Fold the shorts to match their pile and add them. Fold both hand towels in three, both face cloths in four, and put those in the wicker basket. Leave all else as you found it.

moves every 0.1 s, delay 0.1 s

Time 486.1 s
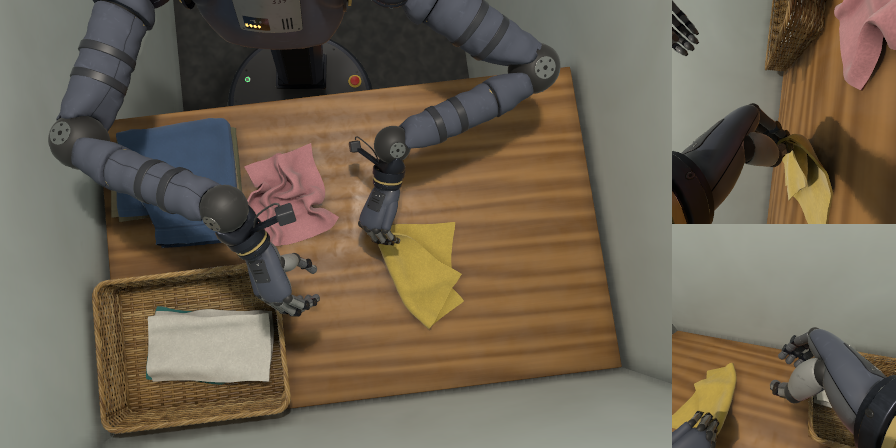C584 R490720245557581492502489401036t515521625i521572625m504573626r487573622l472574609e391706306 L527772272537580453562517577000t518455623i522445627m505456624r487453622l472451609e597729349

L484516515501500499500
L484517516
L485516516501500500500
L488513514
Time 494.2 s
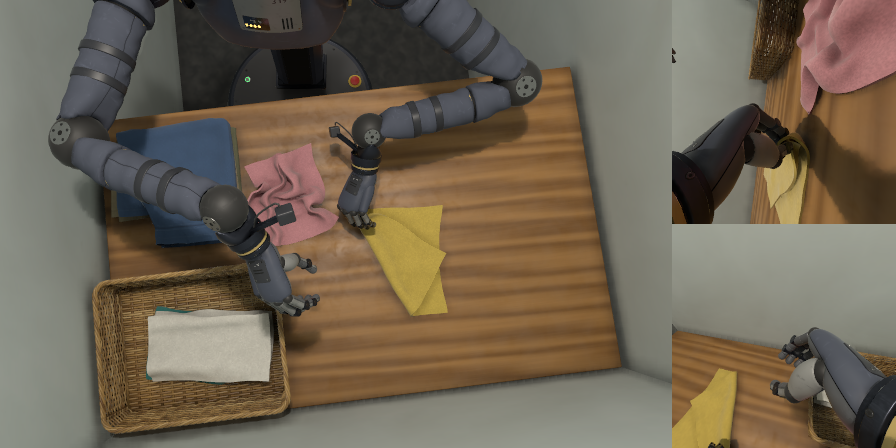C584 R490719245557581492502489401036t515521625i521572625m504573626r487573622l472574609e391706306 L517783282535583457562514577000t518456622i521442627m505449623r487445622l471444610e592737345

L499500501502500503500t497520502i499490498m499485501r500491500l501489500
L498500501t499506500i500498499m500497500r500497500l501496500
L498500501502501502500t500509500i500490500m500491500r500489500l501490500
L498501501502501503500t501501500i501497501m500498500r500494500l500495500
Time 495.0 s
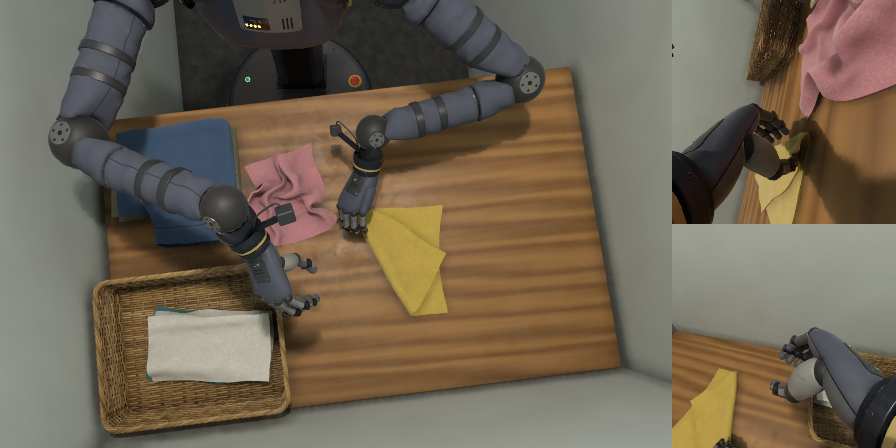C584 R490719245557581492502489401036t515521625i521572625m504573626r487573622l472574609e391706306 L515783283529588461562514577038t515480624i521427625m504427625r487427622l472424610e593736346

L498500501502501503500
L499500500502500502500i500498500
L501496499502501502500
L503491497501502502500
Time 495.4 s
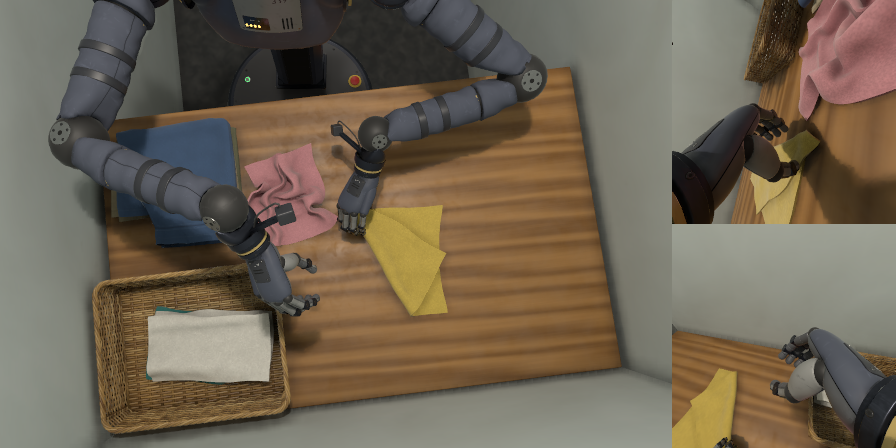C584 R490719245557581492502489401036t515521625i521572625m504573626r487573622l472574609e391706306 L515783284525590464562514577050t515485624i521421625m504421625r487420622l472418610e594735346

L505486496501503503500
L507483495501504504500
L508481494502505504500
L508480494502505504500
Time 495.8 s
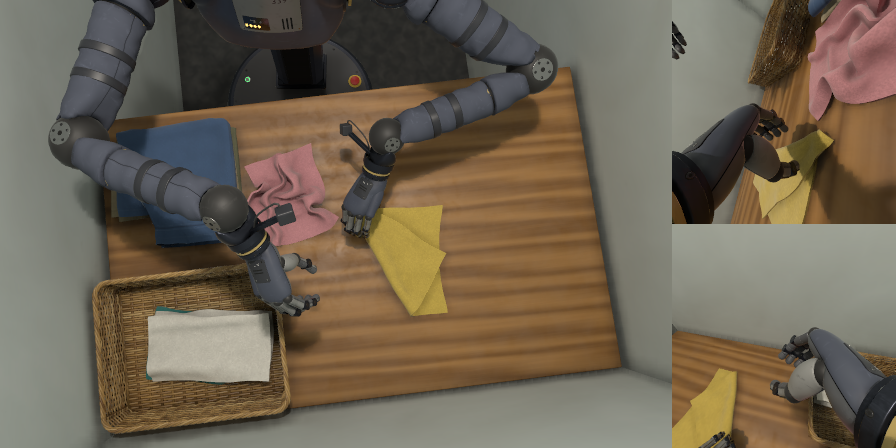C584 R490719245557581492502489401036t515521625i521572625m504573626r487573622l472574609e391706306 L517777282519591464566516574050t515485624i521421625m504421625r487420622l472418610e597730349

L508481494502505504500
L508482494502505503500
L506484495502504503500
L504488497
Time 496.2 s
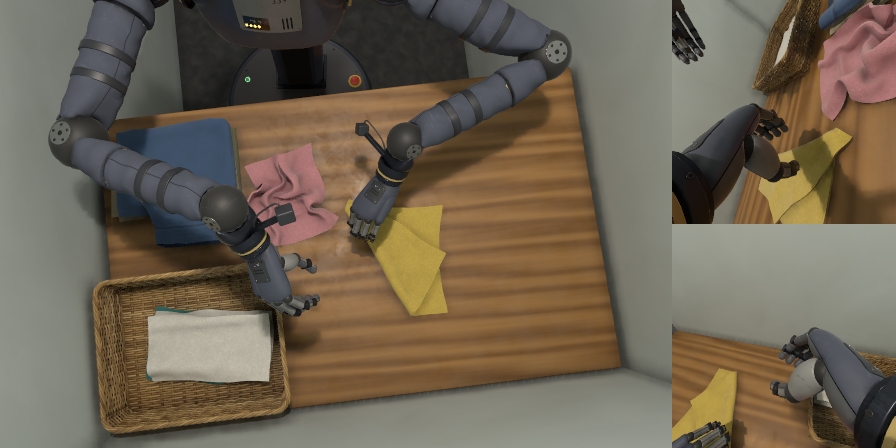C584 R490719245557581492502489401036t515521625i521572625m504573626r487573622l472574609e391706306 L520769279512593466570517569050t515485624i521421625m504421625r487420622l472418610e601724353

L503494498500501501500
hold
hold
hold
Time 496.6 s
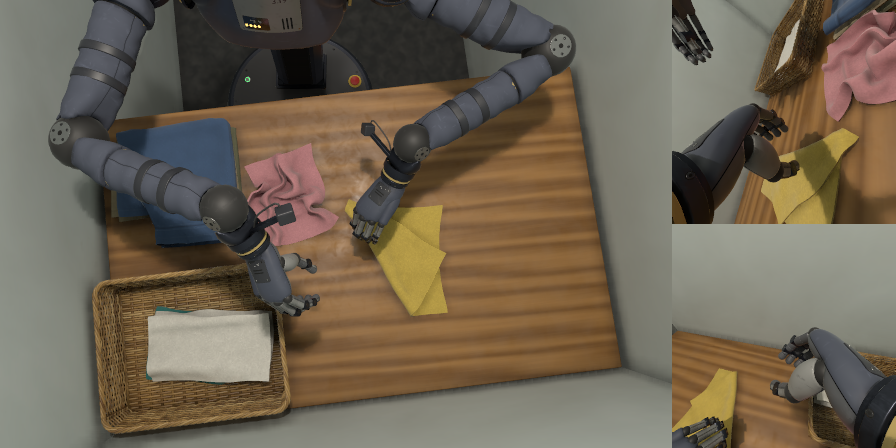C584 R490720245557581492502489401036t515521625i521572625m504573626r487573622l472574609e391706306 L521767278510594466571518568050t515485624i521421625m504421625r487420622l472418610e602721354

L506500497501501501500t500496500i500502500m500501500r500502500l500502500
L514500492502503502500t501486498i500507499m500504499
L523501487504505504500t500494500i500503500m500502500
L529501484505506505500t500502500r500501500
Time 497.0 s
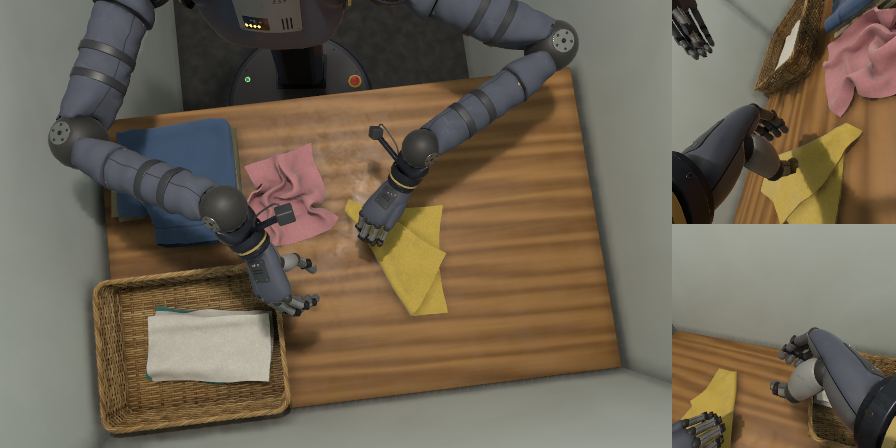C584 R490719245557581492502489401036t515521625i521572625m504573626r487573622l472574609e391706306 L525767276507594468573517566040t515478624i521425625m504423625r487422622l472420610e602720356

L532500482504506506500i500498501
L532501482504507506500
L532502481505508506500i500499500
L531502481506509507500
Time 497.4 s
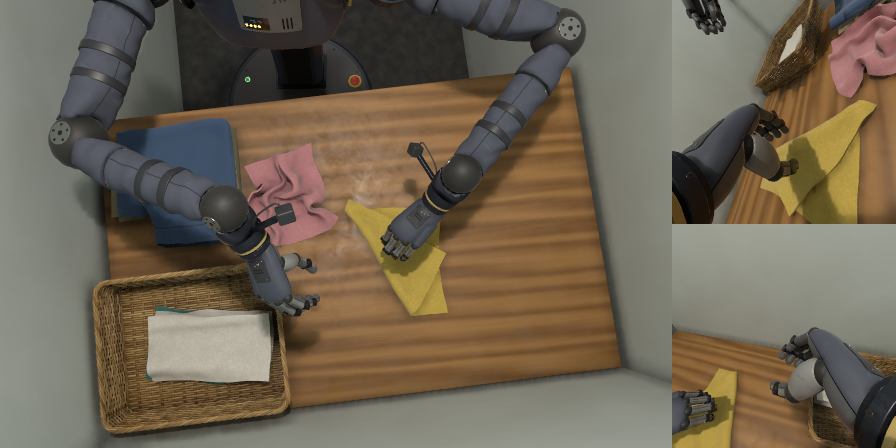C584 R490719245557581492502489401036t515521625i521572625m504573626r487573622l472574609e391706306 L538768269496597474577519560045t515483624i521423626m504423625r487422622l472420610e604717359

L529503483506510508500e496503489
L528504484506510508500
L525506486505510506500
L523511488504509504500
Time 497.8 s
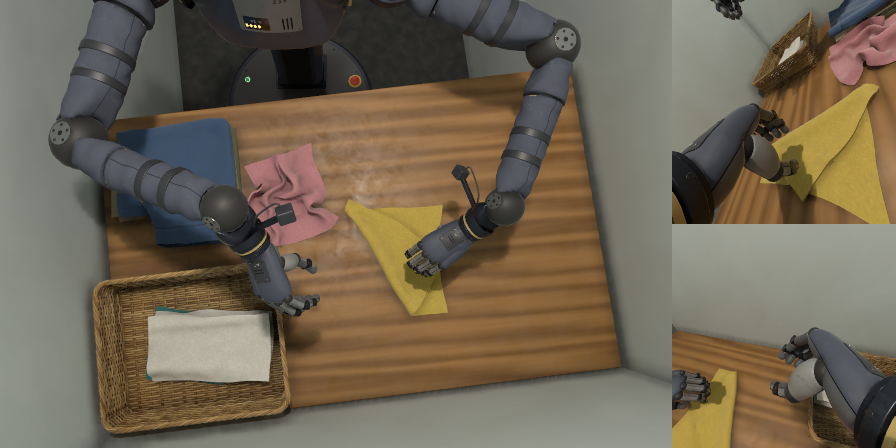C584 R490720245557581492502489401036t515521625i521572625m504573626r487573621l472574609e391706306 L550770262482597485583523551045t515483624i521423625m504423625r487422622l472420610e602719355

L519520491502508502500
L516526493500507501500
L510525496500505500500
L505518498500503499500
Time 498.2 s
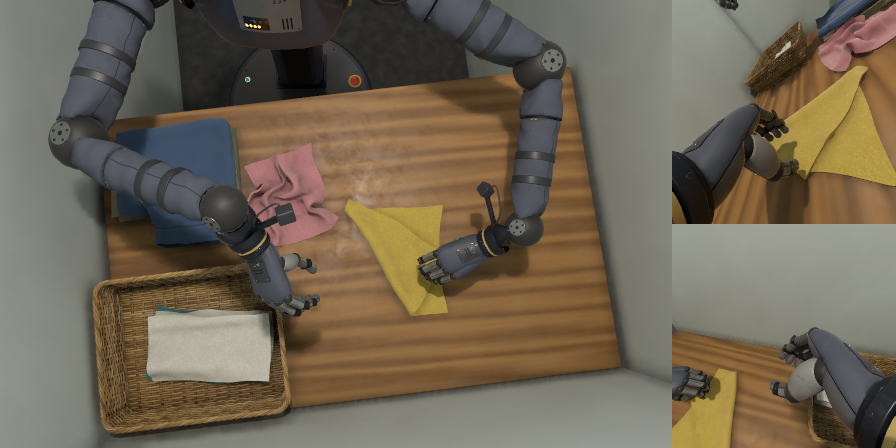C584 R490720245557581492502489401036t515521625i521572625m504573626r487573622l472574609e391706306 L558778258477597489587525542046t515483624i521423625m504423625r487422622l472420610e598724348

L501510499500502499500
hold
hold
hold
L501504500
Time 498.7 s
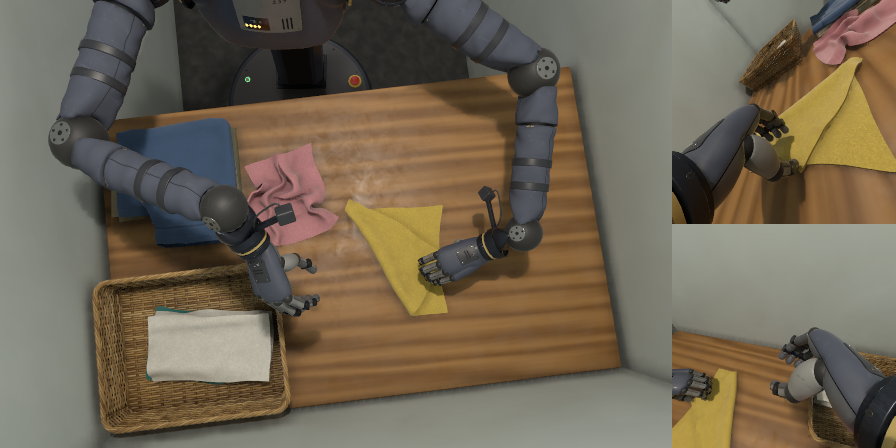C584 R490719245557581492502489401036t515521625i521572625m504573626r487573622l472574609e391706306 L558782258478597490589524539046t515483624i521423625m504423625r487422622l472420610e596727346

L501509500
L501512501
L501511501
L501506500
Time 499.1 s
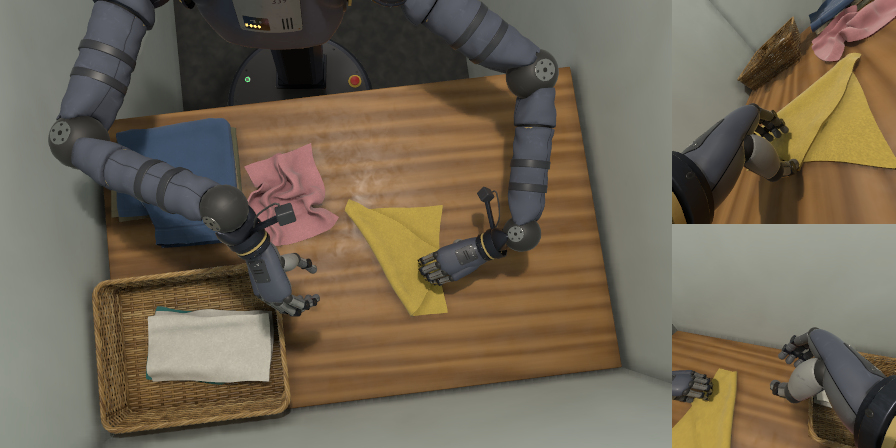C584 R490720245557581492502489401036t515521625i521572625m504573626r487573622l472574609e391706306 L559785258478597490589524539046t515483624i521423625m504423625r487422622l472420610e596728345

hold
hold
hold
L503501501
L507501502t499501501
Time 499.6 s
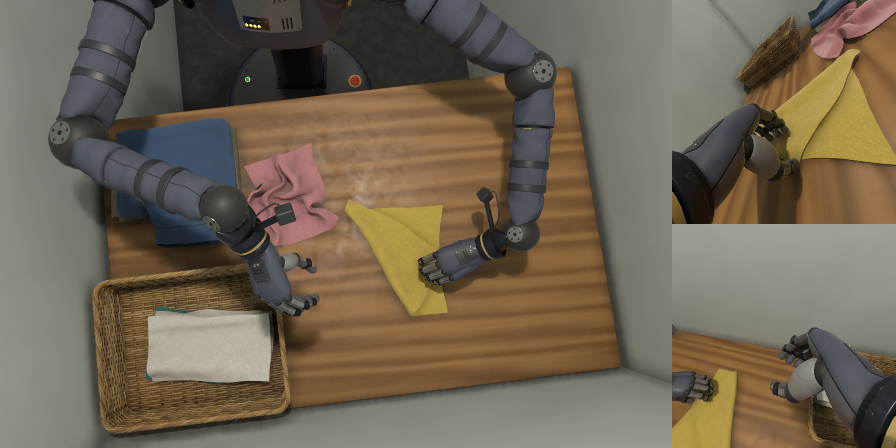C584 R490719245557581492502489401036t515521625i521572625m504573626r487573622l472574609e391706306 L559787258478597490589524539045t516482624i521423625m504423625r487422622l472420610e596729345

L511501503t499502501
L514501504
L515501505t499504500
L515501505t499505500
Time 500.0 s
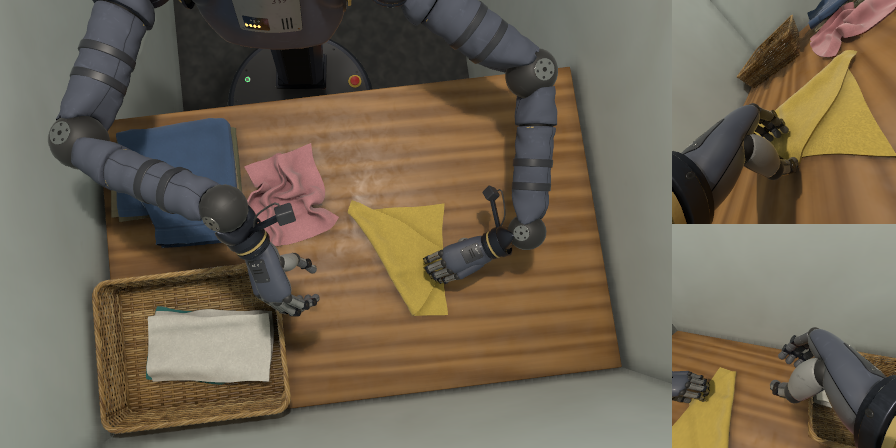C584 R490719245558581492502489401036t515521625i521572625m504573626r487573622l472574609e391706306 L563787259478597490589524539043t515480625i521423625m504423625r487422622l472420610e596729346

L515501504
L516501504t500505500
L516501505t500505500e502496502
L516501505
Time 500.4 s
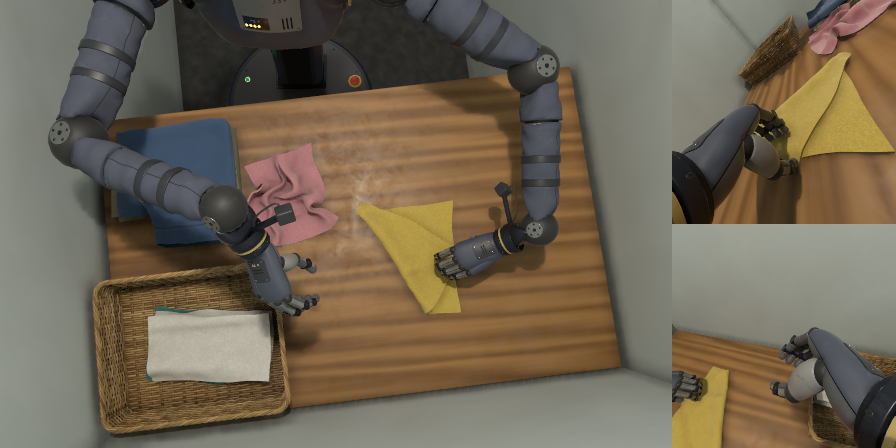C584 R490719245557581492502489401036t515521625i521572625m504573626r487573622l472574609e391706306 L569787261478597490589524539044t515482624i521423625m504423625r487422622l472420610e597728348

L516501505
L515501504t500504500
L512501503
L509501502t500504501
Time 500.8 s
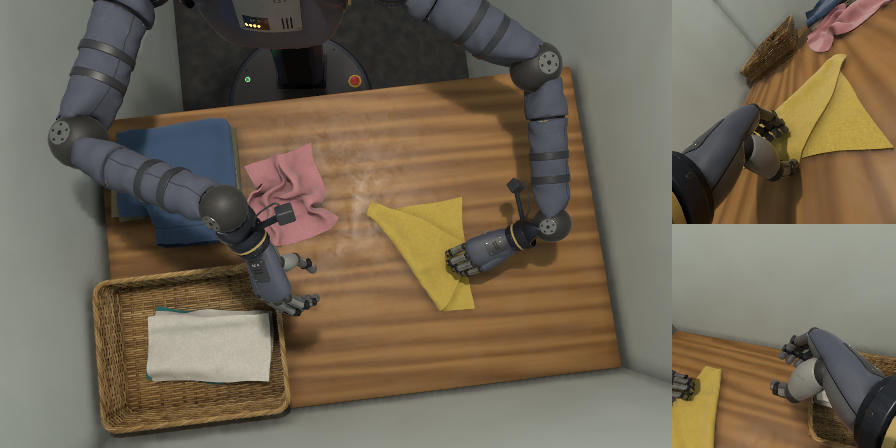C584 R490719245557581492502489401036t515521625i521572625m504573626r487573622l472574609e391706306 L576787263478597490589524539046t515483624i521423625m504423625r487422622l472420610e598727348

hold
hold
hold
R507505505499498501500
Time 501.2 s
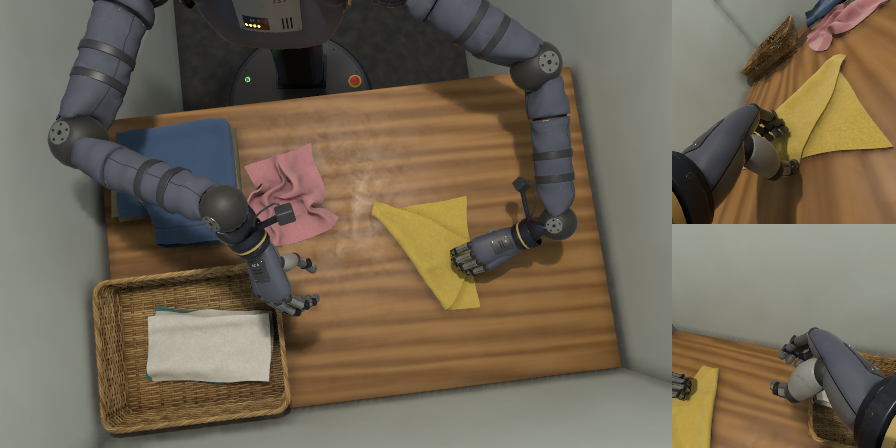C584 R490719245557581492502489401036t515521625i521572625m504573626r487573622l472574609e391706306 L578786263478597490589524539046t515483625i521423625m504423625r487422622l472420610e598727349

R514511511498495501500
R522518518496492502500
R528522522494489503500
R531524524493488503500 Lt501504500
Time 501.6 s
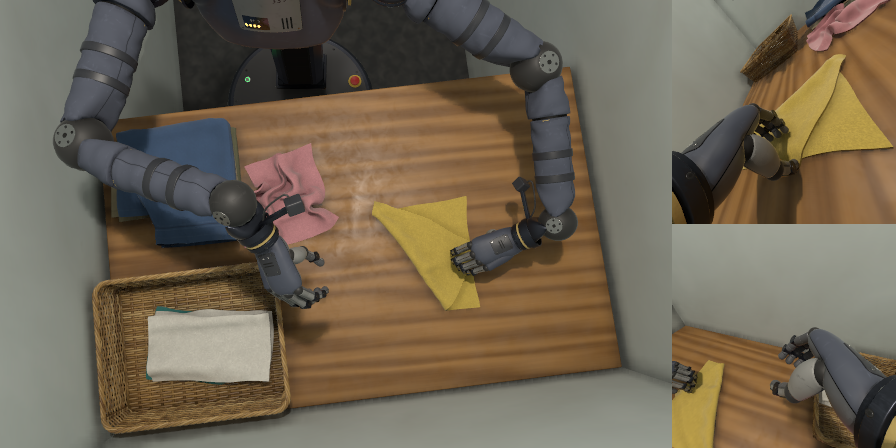C584 R495724249556582493509486401036t515521625i521572625m504573626r487573622l472574609e392708306 L578786263478597490589524539046t515483625i521423625m504423625r487422622l472420610e598727349

R531525524493489503500e512512498
R531525523494489503500e513509498
R531525521494488503500
R532525520494488503500 Lt500503500
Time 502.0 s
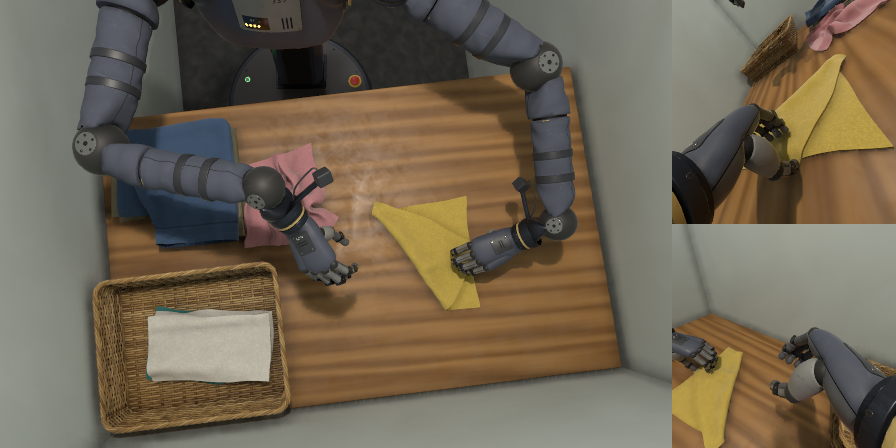C584 R508734260554584494526477406036t515521625i521572625m504573626r487573621l472574609e398713305 L578786263478597490589524539046t515484625i521423625m504423625r487422622l472420610e598727349

R533526519494489502500
R533525517494490502500
R532525516494490501500
R531523515494491500500e523512501
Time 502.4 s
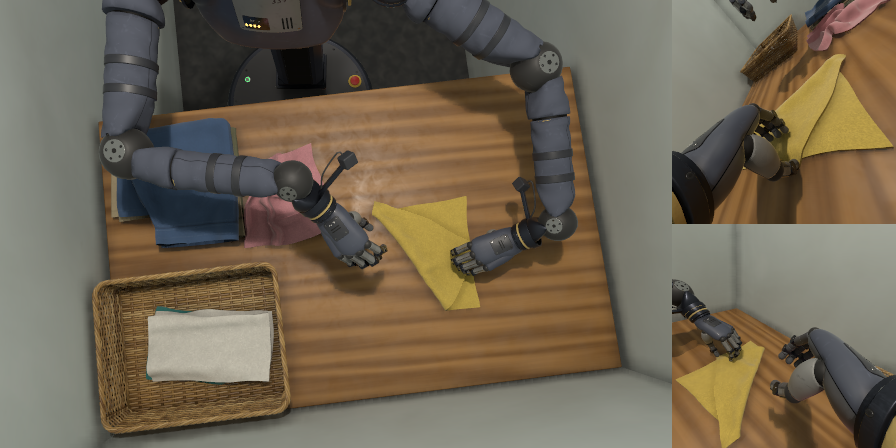C584 R522746268551586495542470414036t515521625i521572625m504573626r487573621l472574609e407720304 L578786263478597490589524539046t515484624i521423625m504423625r487422622l472420610e598727349

R530523513495493500500 Lt500503500
R530522512495494499500
R531522513495494499500
R531522513496494499500
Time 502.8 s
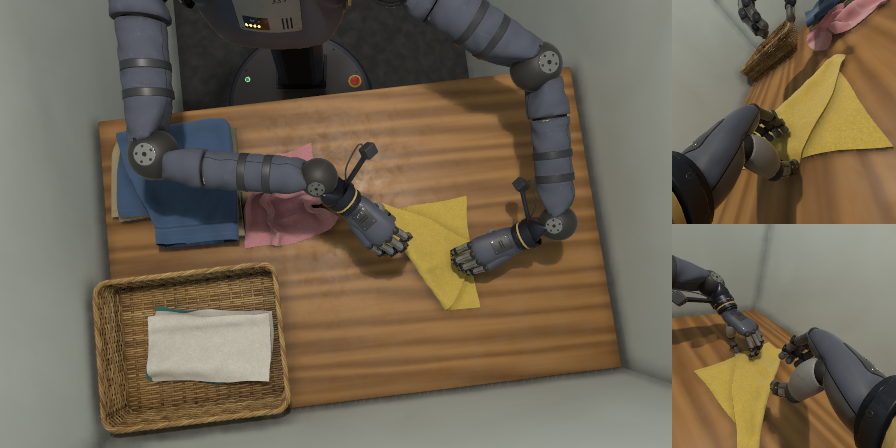C584 R535756274551586495552464423036t515521625i521572625m504573626r487573621l472574609e417726305 L578786263478597490589524539046t515483624i521423625m504423625r487422622l472420610e598727349

R530522513496494499500
R530523512495494499500e525512508
R530523512495494499500e527511509
R529524512494492499500
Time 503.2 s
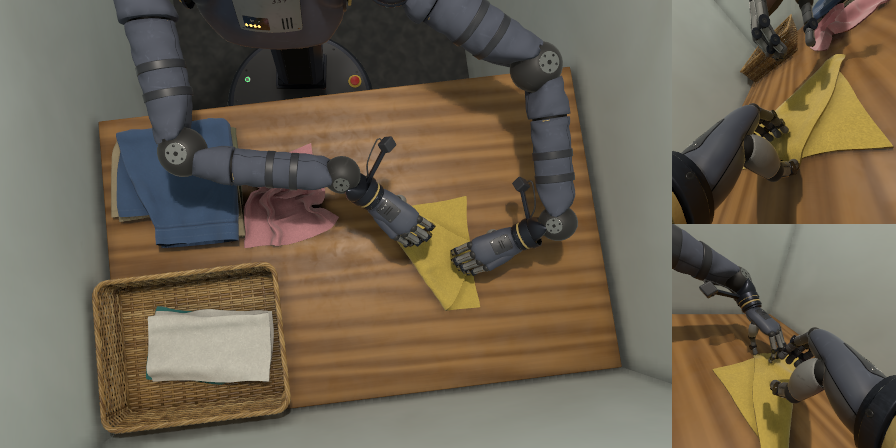C584 R549765279553585494558458430036t515521625i521572625m504573626r487573621l472574609e429732308 L578786263478597490589524539046t515483624i521423625m504423625r487422622l472420610e598727349

R527525511494491499500
R519523508494492499500
R511520505495493499500
R504517502497496499500e504516509
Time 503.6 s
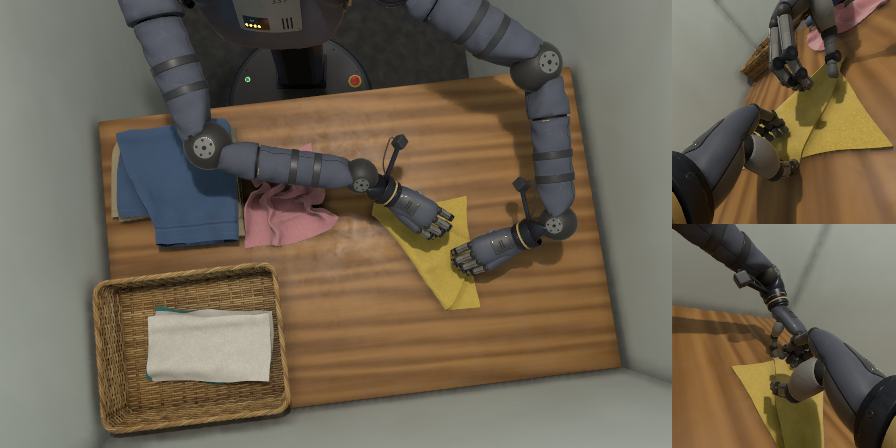C584 R560775284555584493566452442036t515521625i521572625m504573626r487573621l472574609e439737313 L578787263478597490589524539046t515483624i521423625m504423625r487422622l472420610e598727349

R501515500e502517509
R500514500
R500513500
R500511500
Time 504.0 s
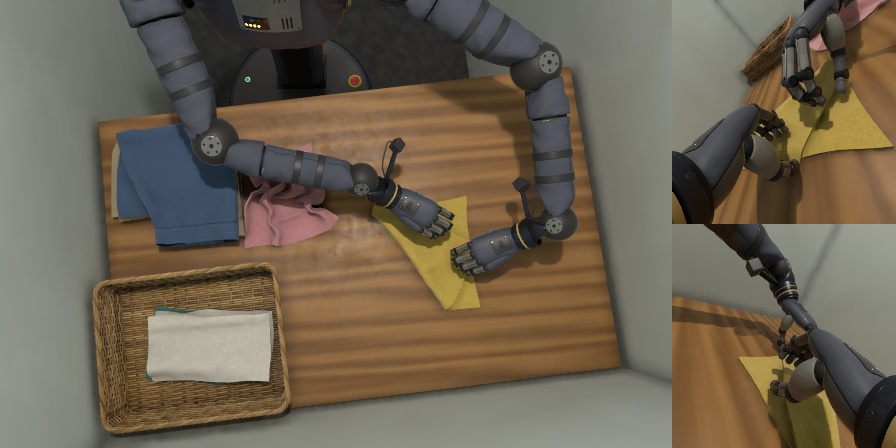C584 R561782284556583493568450446036t515521625i521572625m504573626r487573621l472574609e440743316 L578787263478597490589524539046t515483624i521423625m504423625r487422622l472420610e598727349

R500507500
R500504499
Lt501502500
hold
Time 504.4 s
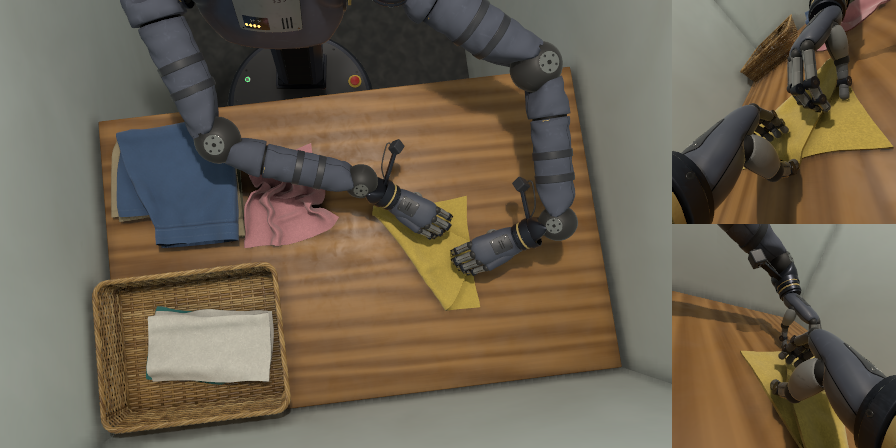C584 R561785284556583493567450446035t515522624i521572625m504573626r487573621l472574609e441745317 L578786263478597490589524539046t515484624i521423625m504423625r487422622l472420610e598727349

hold
Rt499498500 Lt501502501
R500502500
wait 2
Rt499497500
hold
Lt501502500
Rt498496501 L501502499
L502502497
L504502495
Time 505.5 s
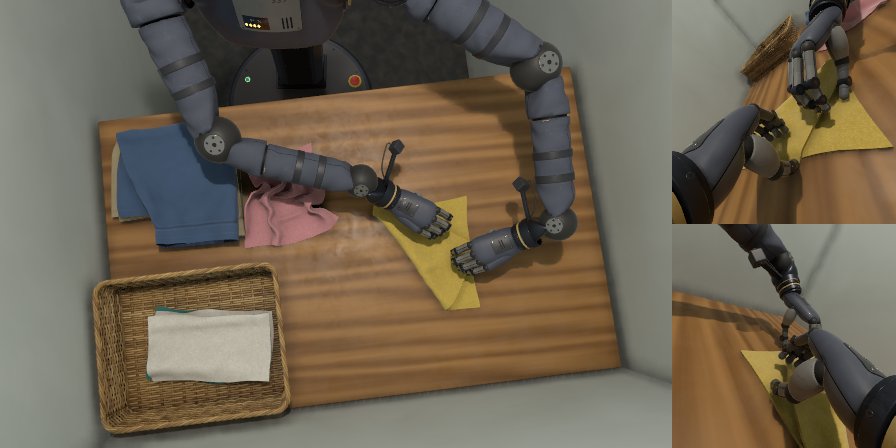C584 R561786284556583493567450446035t515522624i521572625m504573626r487573621l472574609e441745317 L578787263478597490589524539045t515483625i521423625m504423625r487422622l472420610e598727348

L506502494
Rt499495500 L507502494t498503500
L507502494
L508502495t497504500
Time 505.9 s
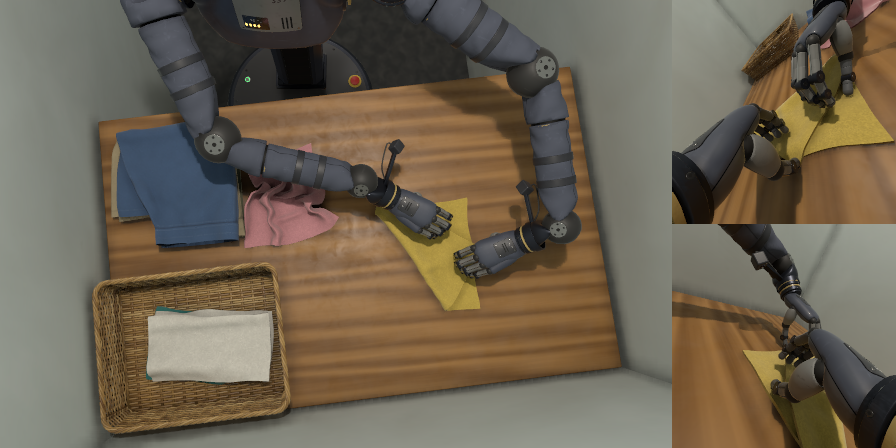C584 R561785284556583493567450446035t515522624i521572625m504573626r487573621l472574609e441745317 L580787261478597490589524539045t517482624i521423625m504423625r487422622l472420610e596728346

Rt499495501 L508502496
L510502495t497505500
Rt499495501 L512502496500499500500t497505500
L514502497t497505500
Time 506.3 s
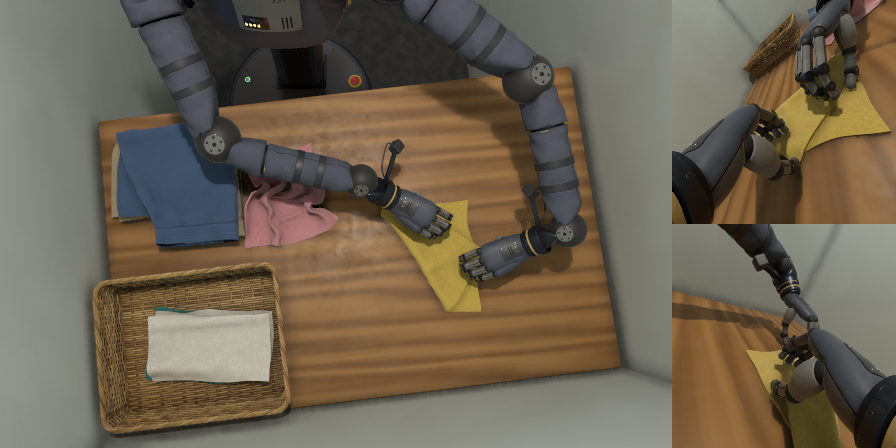C584 R561785284556583493567450446035t515522624i521572625m504573626r487573621l472574609e441745317 L584787259478597490589524539045t516482624i521423625m504423625r487422622l472420610e594729342

L515501498500499500500
Rt499494501 L516501499
L517502500499499500500
L517502501
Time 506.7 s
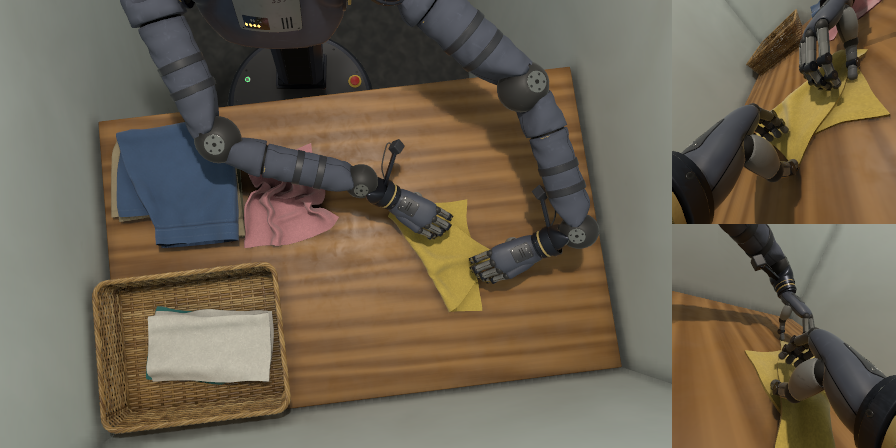C584 R561785284556583493567450446036t515522624i521572625m504573626r487573621l472574609e441745317 L590787259478597490588524541046t514483624i521423625m504423625r487422622l472420610e591729339

Rt499494500 L516502501500499500500
L513502501t500504501
L510502501500499500500
hold
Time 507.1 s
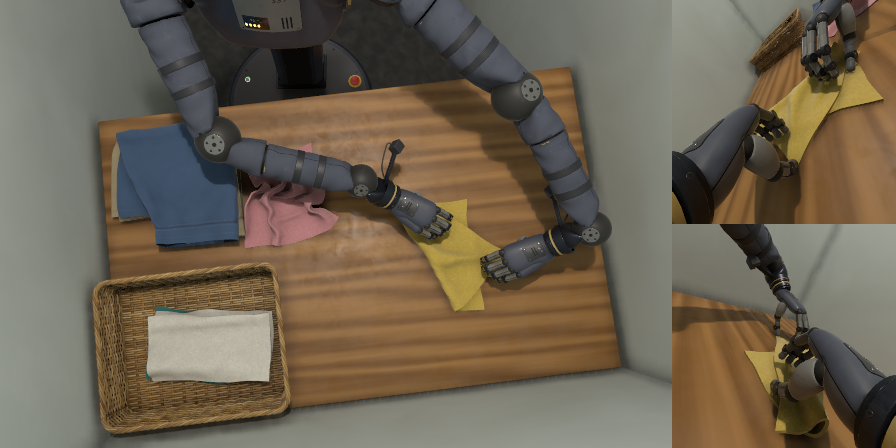C584 R561785284556583493567450446036t515522624i521572625m504573626r487573621l472574609e441745317 L596787259478597489587525542045t514483624i521423625m504423625r487422622l472420610e588729334

hold
L501502500t500506500
hold
Rt499494501 Lt501506500
hold
L500502500501500498500
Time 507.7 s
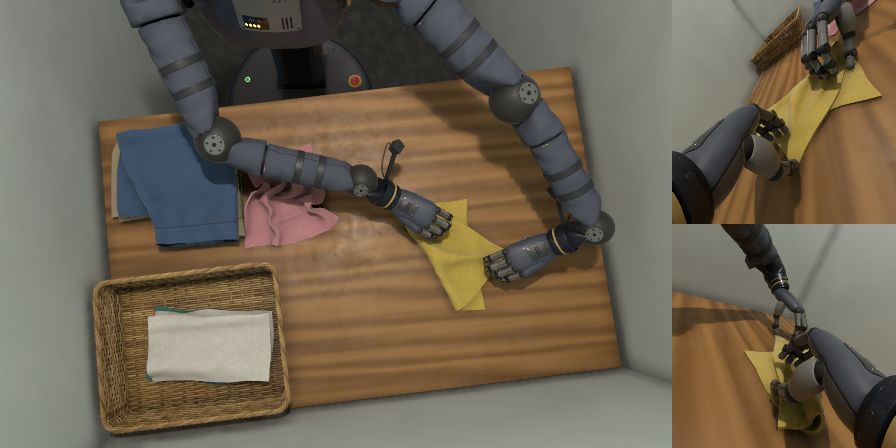C584 R561785284556583493567450446036t515522624i521572625m504573626r487573621l472574609e441745317 L597787259478597489587525542045t514483624i521423625m504423625r487422622l472420610e587728333

L500503500502500496500
Rt499493500 L500503500503500494500t501505501
L499504499504500493500
L499504499504500492500
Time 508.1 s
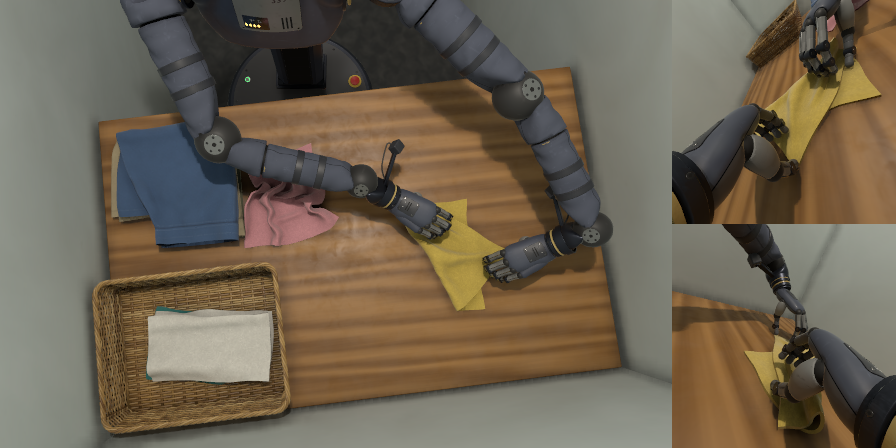C584 R561785284556583493567450446036t515522625i521572625m504573626r487573621l472574609e441745317 L597787259483598492588519543046t515484624i521423625m504423625r487422622l472420610e589728335

L499504499504500492500
L500504500503499494500
L500503499502499495500t500503500
L500503500
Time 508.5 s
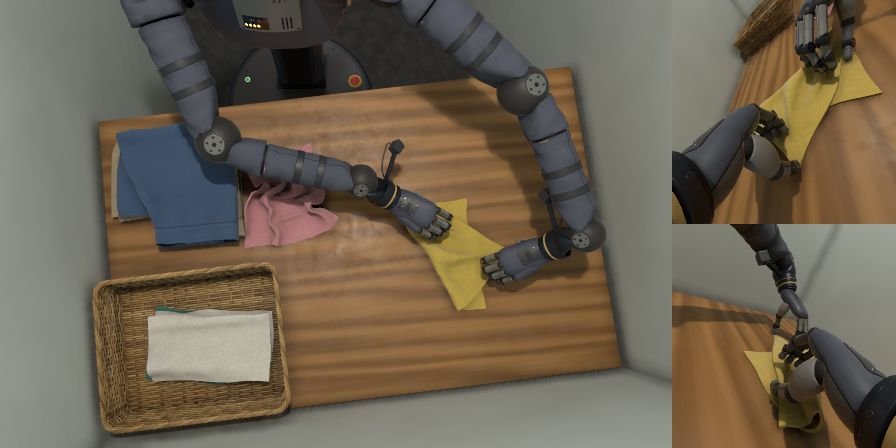C584 R561785284556583493567450446037t515521624i521572625m504573626r487573621l472574609e441745317 L597788259494600497590507544047t515485625i521423625m504423625r487422622l472420610e591726337

Lt500502500
Rt499494501 Lt500500499i500501500r500503500l500502500
Lt500492499i500504500m500502500r500506500l500506500
Lt501483497i500509499m500504499
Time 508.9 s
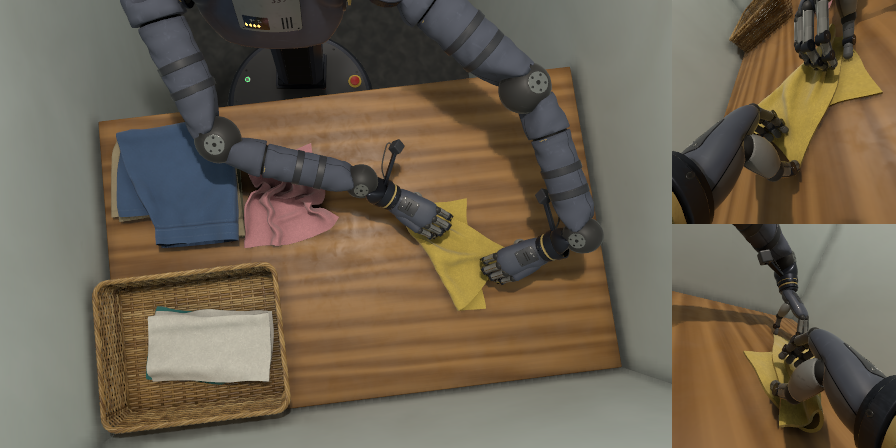C584 R561785284556583493567450446037t515521624i521572625m504573626r487573621l472574609e441745317 L597788259497600498590504544047t515485625i521423625m504423625r487423622l472420610e592726337

Rt499495501 Lt502469492i499516497m500509498r500504500l500505500
Lt504458483i499523493m501514496r500504500l500504500
Lt503470487i499519494m501513497r500505500l500506500
L500500500500500501500t501488496i500510497m500509499r500508500l501507500
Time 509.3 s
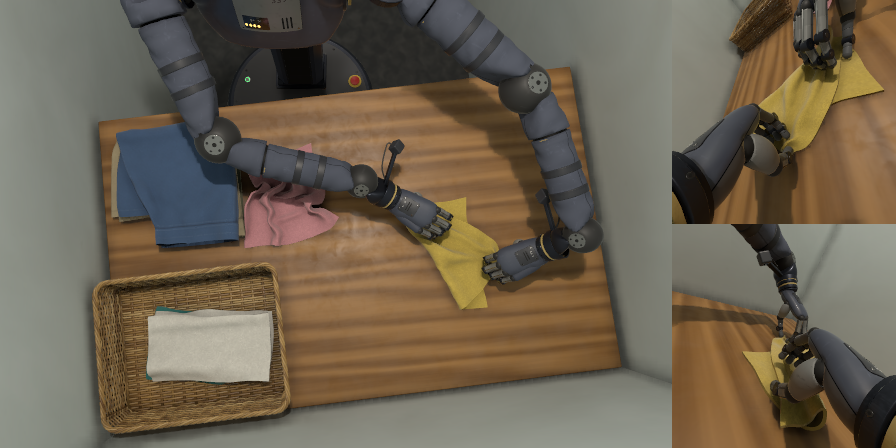C584 R561785284556583493567450446037t515521625i521572625m504573626r487573621l472574609e441745317 L597789259497600498590504544007t517457618i520439623m504431623r487429622l472427610e592726337

Lt500497501i500508499m500503501r500507500l501507500
Lt500502502i500507499r500506500l500506500
Lt499505503i500505499m500501501r500505500l500505500
L501500500499500501500t499506503i500505499r500504500l500504500
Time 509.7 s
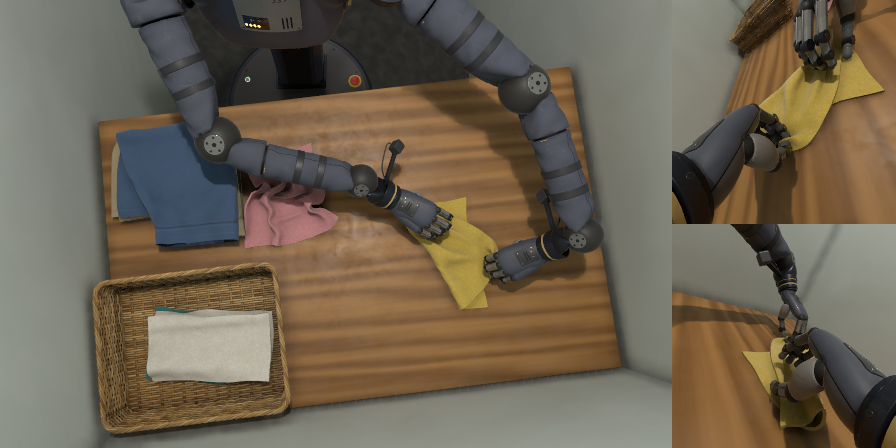C584 R561785284556583493568450446037t515521625i521572625m504573626r487573621l472574609e441745317 L597789259496600498590505544001t517454618i521438624m504438623r487437622l473435610e591726337

Lt499506503i500503500
L501501500500500501500t500500501i500504500m500501500r500502500l500502500
Lt501488496i500509498m500505499r500502500
Rt499495500 L500500499500500501500t503477489i499515495m500508498l500502500
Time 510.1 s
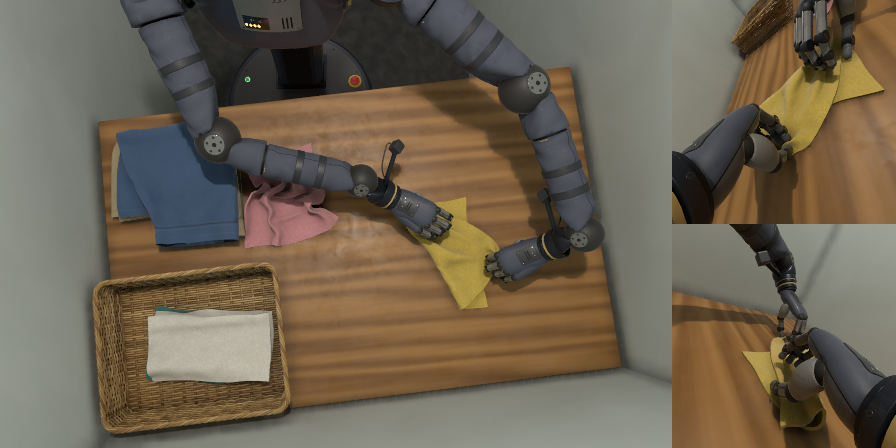C584 R561785284556583493567450446037t515521625i521572625m504573626r487573621l472574609e441745317 L597789259495600497590506544005t516460621i521441624m504439624r487441622l473439610e591726337

L500500500499500501500t504470483i499519492m500510497r500502500l500502500
L500501500t505468481i499521490m500509496r500503500l500503500
Lt505468481i500522490m500508497l500503500
Li500523490m501509497r500503500
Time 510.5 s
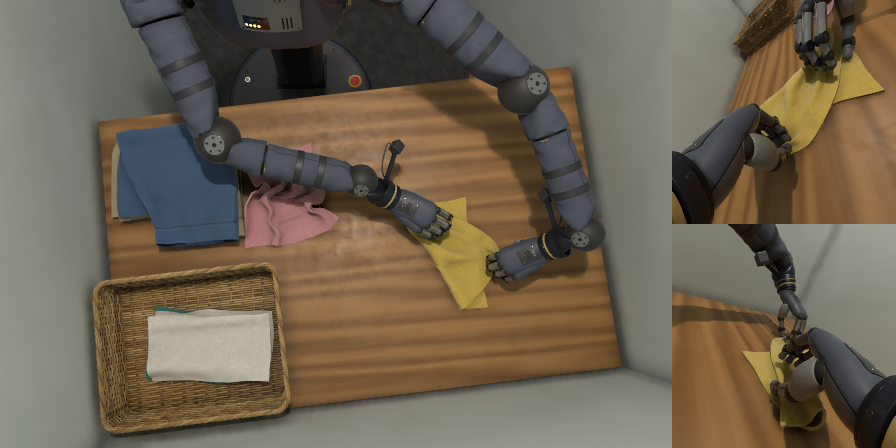C584 R561785284556583493567450446037t515521624i521572625m504573626r487573621l472574609e441745317 L597789259493600496589508544000t515457621i520442624m504444623r487444622l472442610e591727337

Lt505468481l500502500
Lt506467480i501525489m501509496r500502500l500502500
Lm500509496r500502500l500502500
Li501526489m500510496l500502500
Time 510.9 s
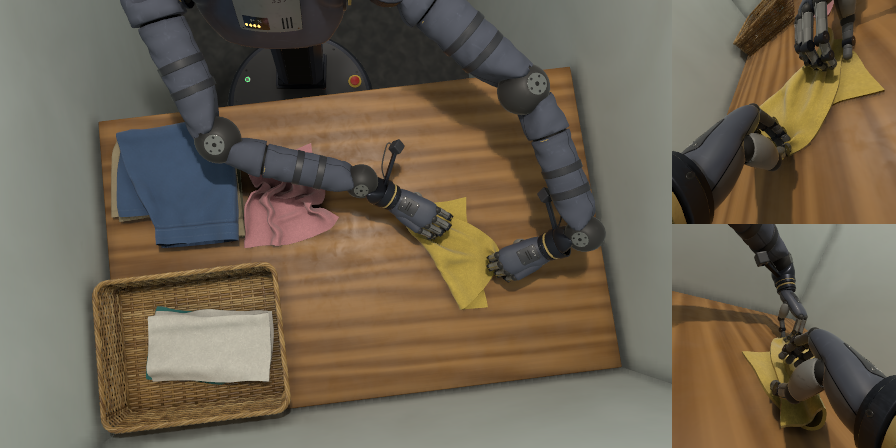C584 R561785284556583493567450446037t515521624i521572625m504573626r487573621l472574609e441745317 L597789259493600496589508544000t515456621i519441625m504445624r487447622l472444610e591727337

Lr500502500
Lt506467480i498526488
Lt506466479i499527487m501510495l500501499
Rt498496500 Lr500501500
Ll500501500
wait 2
R498497500500501501500 L498495501500500501500e504494503
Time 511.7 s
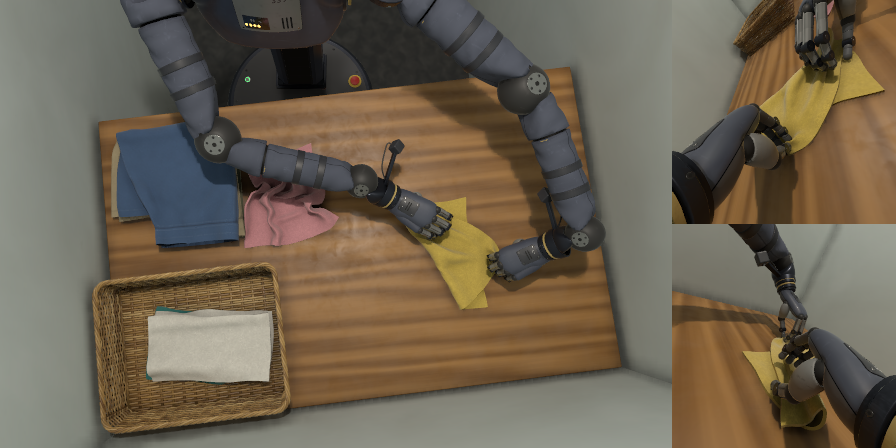C584 R561785284556583493567450446036t515521624i521572625m504573626r487573621l472574609e441745317 L597789259493600496589508544000t515456621i520441626m503446624r487450622l472447609e591727337

R495490501501502501500 L496488502500499501500
R490482503501503501500t499496501 L493479501499498501500
R485477505501504501500t501501500 L488473500499498502500
R481476505501505502500t501503500 L486471499499497502500
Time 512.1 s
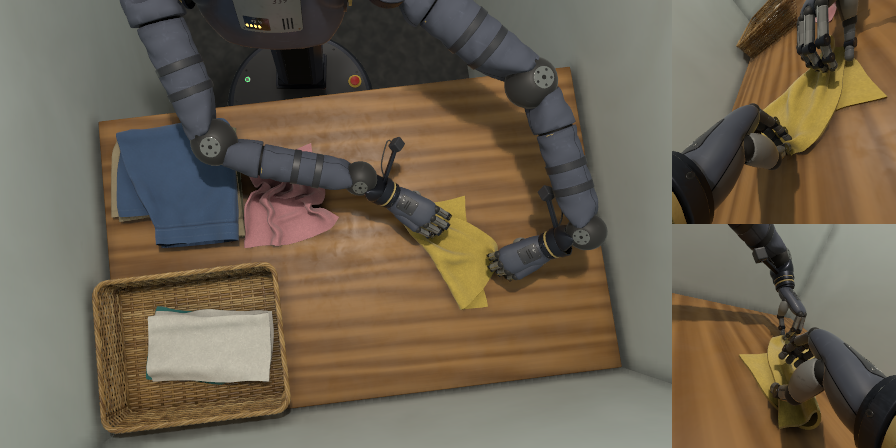C584 R559782285554584493567452443040t513517624i521572625m504573626r487573621l472574609e438744316 L595784259492600496589509545000t515456621i520441626m503446624r487450622l472448609e594724341

R480477505502505503500t502504500e482490490 L485472498499497502500
R479480506502506504500t501503500e483489490 L485473497498497502500
R478482506502506504500 L484474496499496503500
R476483506502506503500 L482476495499496503500
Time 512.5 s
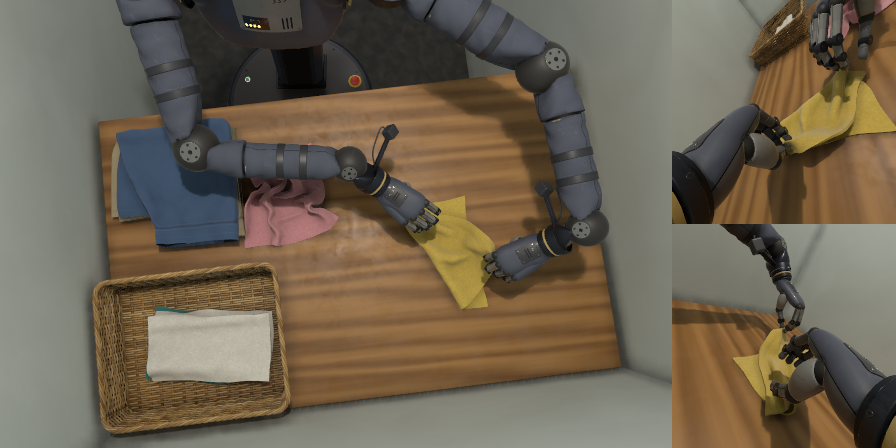C584 R550772287550586490564456437037t515521625i521572625m504573626r487573621l472574609e430741312 L589772258490599494586512549000t515455621i520441626m503446624r487450622l472448609e598720346

R475483505502506503500 L481477494499497502500
R474484505502506503500 L479478492499497502500
R474485505502506503500e483490494 L478480491498496502500
R474487504502506504500 L476484490498496502500
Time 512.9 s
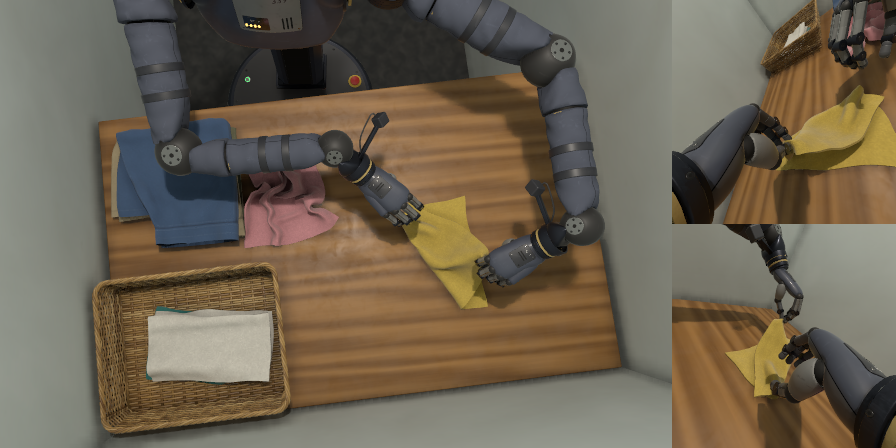C584 R540765289546588488559460430036t515521624i521572625m504573626r487573621l472574609e422739310 L581762256487599492583515553000t515455621i520441626m503446624r487450622l472448609e599717347

R475488503502505504500 L475487489499496502500e499494496
R476489502502505504500 L474489487499496501500
R477490500502505504500 L474490485499496501500
R478491500502504503500 L474492485499497501500
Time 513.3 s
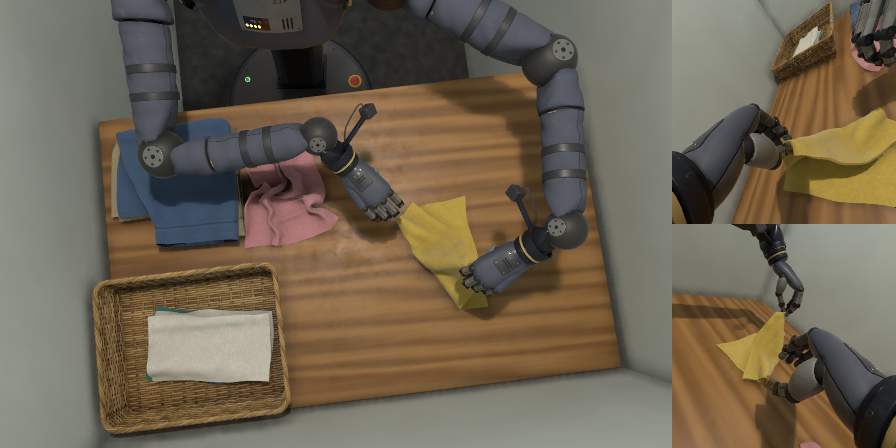C584 R528759291540591487555465424036t515521624i521572625m504573626r487573621l472574609e415735308 L570756251485598489579518558000t515455621i520441626m502446624r487450622l472448609e599715346

R480492500502504503500 L475493485499497501500
R480492500502505503500 L474494485499496501500
R480493500502505503500e490490498 L474496484499496501500
R481494500502505504500 L474498484499496501500
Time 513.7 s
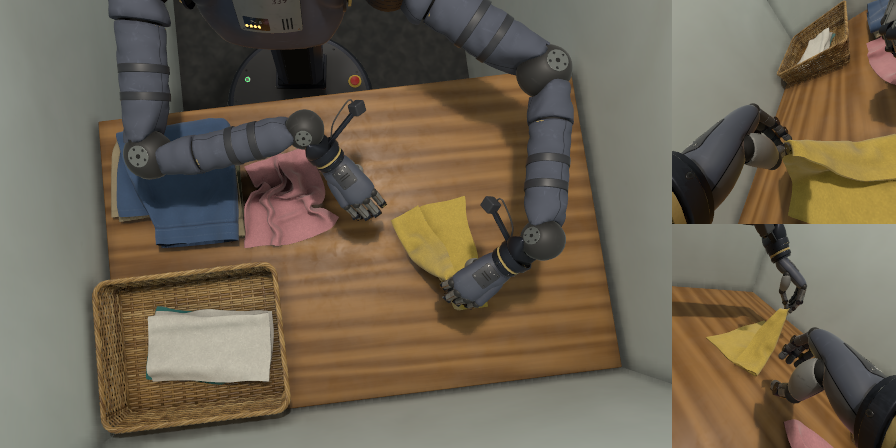C584 R519756290535593487551469419036t515521624i521572625m504573626r487573621l472574609e410733307 L559753244484598487576520562000t514455621i520441626m502446624r487450622l472448609e596715341

R482495499502504504500 L474501484500496500500
R482496498502504503500 L474506485500497500500
R483495498502504502500 L475509485499497500500
R484496499502504502500 L477513486499497500500
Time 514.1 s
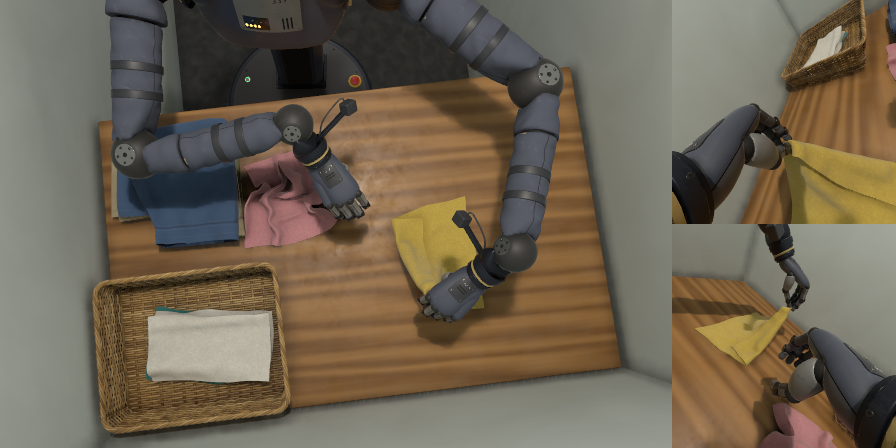C584 R511754290530595487546474415036t515521624i521572625m504573626r487573621l472574609e406730306 L548753237484598486572521566000t514455621i520441626m502446624r487450622l472448609e591716334

R486497499501504502500 L478516487500497500500l500501500
R488498499501503502500 L480520487500497500500m502510495
R489498498502503502500 L482520488500497500500
R492498498501503502500 L486517491
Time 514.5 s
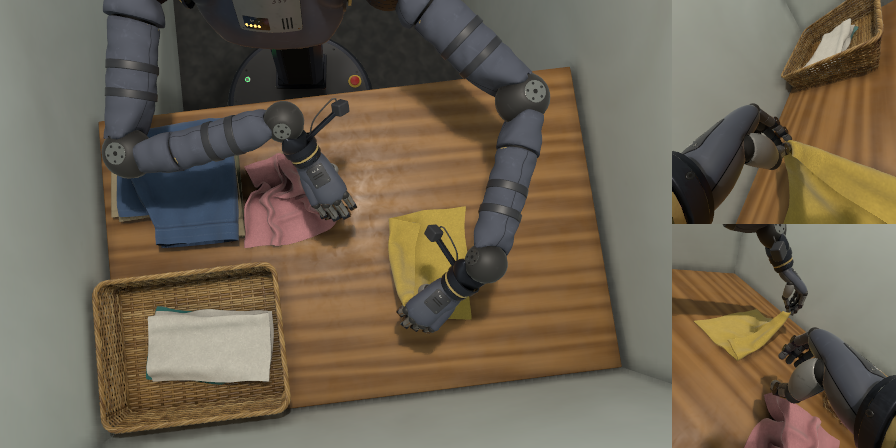C584 R505752290527596488542477412036t515521624i521572625m504573626r487573621l472574609e402728306 L538760231485598485570521569000t514455621i520441626m503446624r487450622l472448609e586719329

R495499499501502502500 L490512494499499500500
L495507497499499500500e497499496
R499500500500500500500
hold
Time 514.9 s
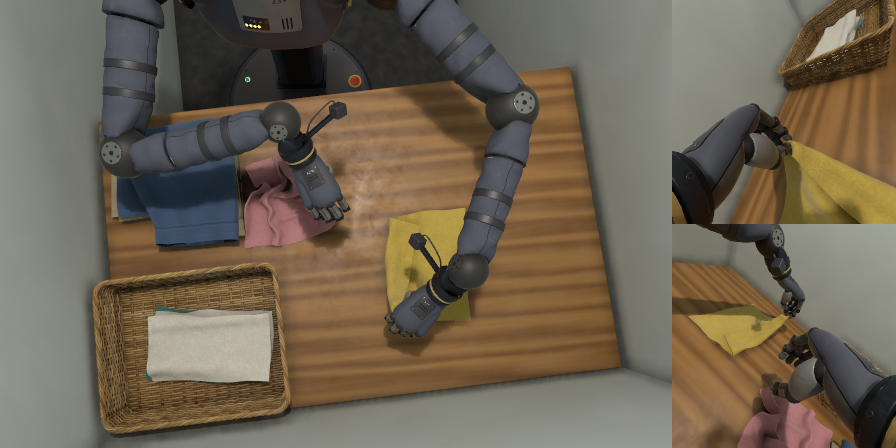C584 R502752289524596489540480411036t515521624i521572625m504573626r487573621l472574609e401728306 L534766228485598485568521570000t515455621i520441626m503446624r487450622l472449609e583720326

hold
hold
hold
hold
L497503499
